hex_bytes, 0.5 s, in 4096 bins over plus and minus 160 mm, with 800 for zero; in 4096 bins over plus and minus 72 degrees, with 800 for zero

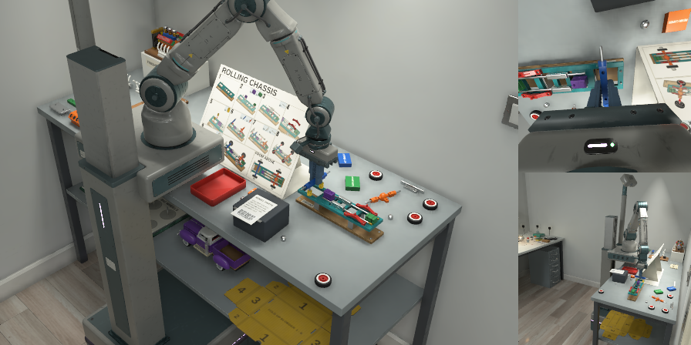R 167 1041 1475, 0 100 0, -72 0 70, 11. Base. Camera 1134, 0 57 82, 100 0 0

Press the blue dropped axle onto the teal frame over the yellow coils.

7F37F88817F680A800FF9800800800
